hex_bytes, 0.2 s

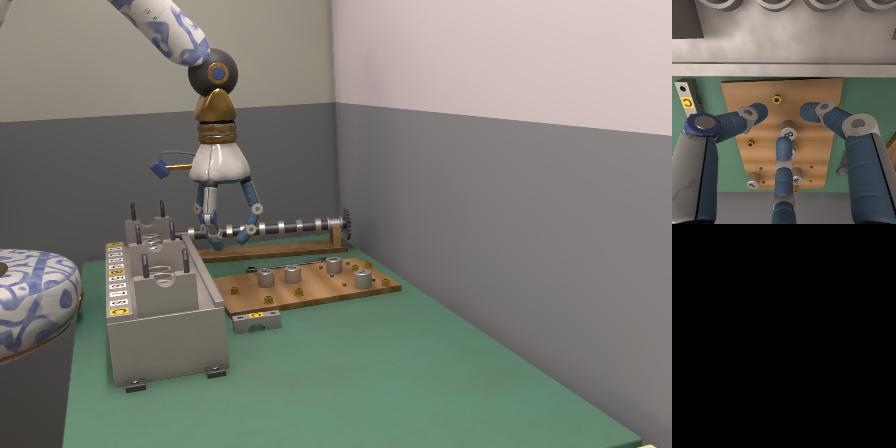R -187 251 1054, -1 100 -1, 20 1 98, 37, tips 0 -27 147, 23 13 147, -22 13 146. Base. Camera 353, -1 22 98, 100 4 0

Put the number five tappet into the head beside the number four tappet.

62493F89C8017FC86BBD1800800800800800800800800800800800800
